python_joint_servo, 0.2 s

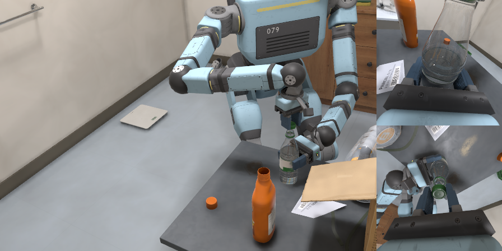R joints 78 36 -72 92 -100 100 -141, 645 -214 248, 0 0 -100, 25 -97 0, 30. L joints 34 -8 -43 67 -99 32 -64, 646 -218 95, 31 -94 -14, -95 -31 0, 62. Torso joints 230. Camera 1666 -702 979, -83 12 -54, 21 97 -11
right.servo_j([1.356, 0.632, -1.264, 1.604, -1.743, 1.753, -2.466])
right.gripper.move(0.030)
left.servo_j([0.599, -0.141, -0.750, 1.161, -1.733, 0.567, -1.109])
left.gripper.move(0.062)
torso.move(0.230)

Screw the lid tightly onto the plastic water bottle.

right.servo_j([1.342, 0.636, -1.270, 1.605, -1.754, 1.739, -2.469])
right.gripper.move(0.000)
left.servo_j([0.599, -0.140, -0.750, 1.162, -1.733, 0.567, -1.107])
left.gripper.move(0.052)
